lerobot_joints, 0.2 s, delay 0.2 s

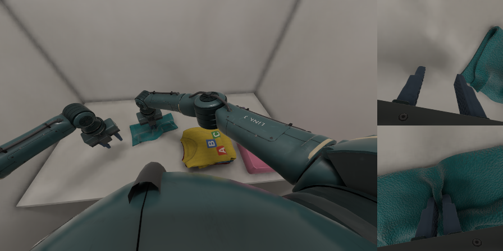R joints 73 -13 -101 32 81 -64 37, 580 64 799, 17 4 -98, 21 -98 -1, 9. L joints 55 49 -66 103 60 -83 -104, 481 231 854, 18 -2 -98, 44 -89 10, 46. Torso joints 407. Base. Head -14 50. Camera 103 -19 1331, 62 -16 -77, -24 -97 0
{"right_j1.pos": 73.4, "right_j2.pos": -13.1, "right_j3.pos": -100.6, "right_j4.pos": 31.6, "right_j5.pos": 80.9, "right_j6.pos": -64.2, "right_j7.pos": 36.9, "right_grip.pos": 8, "left_j1.pos": 54.6, "left_j2.pos": 48.7, "left_j3.pos": -66.4, "left_j4.pos": 102.5, "left_j5.pos": 60.2, "left_j6.pos": -82.7, "left_j7.pos": -104.3, "left_grip.pos": 41, "t1.pos": 407.1, "forward.pos": 0.0, "left.pos": 0.0, "turn_left.pos": 0.0, "pan.pos": -14.1, "tilt.pos": 50.0}

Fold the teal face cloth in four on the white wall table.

{"right_j1.pos": 73.6, "right_j2.pos": -12.6, "right_j3.pos": -100.5, "right_j4.pos": 32.6, "right_j5.pos": 80.8, "right_j6.pos": -64.6, "right_j7.pos": 37.3, "right_grip.pos": 4, "left_j1.pos": 54.6, "left_j2.pos": 48.7, "left_j3.pos": -66.4, "left_j4.pos": 102.5, "left_j5.pos": 60.2, "left_j6.pos": -82.8, "left_j7.pos": -104.3, "left_grip.pos": 42, "t1.pos": 406.9, "forward.pos": 0.0, "left.pos": 0.0, "turn_left.pos": 0.0, "pan.pos": -14.1, "tilt.pos": 50.0}
